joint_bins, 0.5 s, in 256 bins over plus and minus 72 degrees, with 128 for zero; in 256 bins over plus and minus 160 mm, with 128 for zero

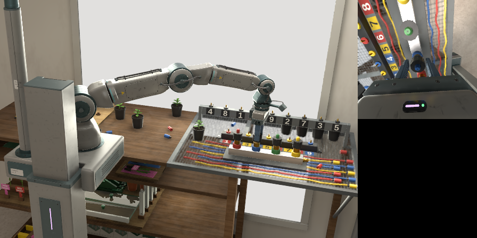R joints 61 72 -2 32 1 77 34, 394 -638 113, -2 0 -100, -99 12 2, 45. Torso joints 599. Base. Camera -1423 -759 962, 89 23 -40, 26 -97 3

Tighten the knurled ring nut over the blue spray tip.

131 128 140 129 116 127 32 104 128 128 128 128
